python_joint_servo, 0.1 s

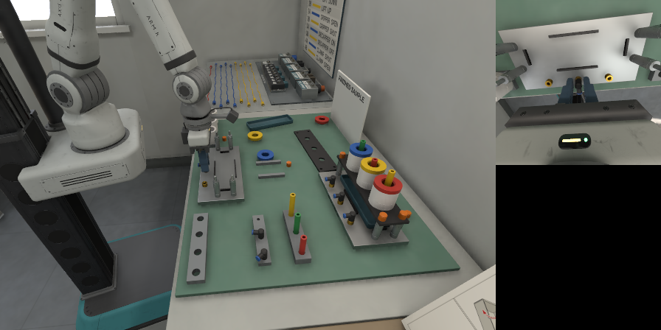R joints 37 20 138 0 22 -22, 334 -210 869, 0 0 -100, -26 -96 0, 19. Torso joints 488. Base. Camera 260 -814 1302, 25 76 -59, 94 -33 -3
arm.servo_j([0.654, 0.350, 2.412, -0.004, 0.379, -0.384])
arm.gripper.move(0.019)
torso.move(0.488)
base.move(0.000, 0.000, 0.000)

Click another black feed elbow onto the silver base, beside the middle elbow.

arm.servo_j([0.654, 0.330, 2.411, -0.004, 0.399, -0.384])
arm.gripper.move(0.026)
